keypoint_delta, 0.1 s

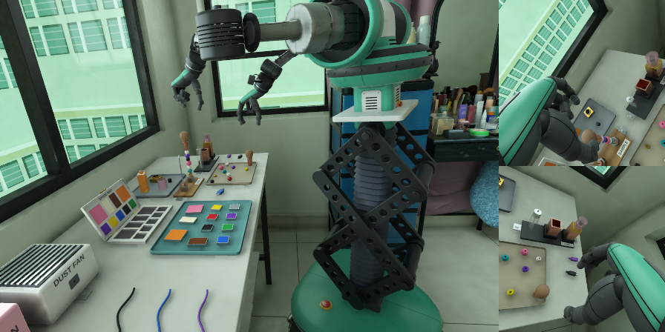R -16 228 1157, 0 100 1, -80 -1 60, 63, tips 15 7 124, 24 84 126, 6 87 125, -10 40 66, -21 39 59. L -220 137 1040, -1 100 0, 82 1 -58, 40, tips 15 -7 121, 15 -80 114, 6 -43 75, -10 -40 67, -21 -39 59. Base. Camera 414, -3 34 94, 100 8 0

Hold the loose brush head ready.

R499550490492501503503500497t501509500i500498500m500496500r500501499l500500500 L500500500490500507511500493t500490485i501510494m500500500r500500500l500500500 B500500500
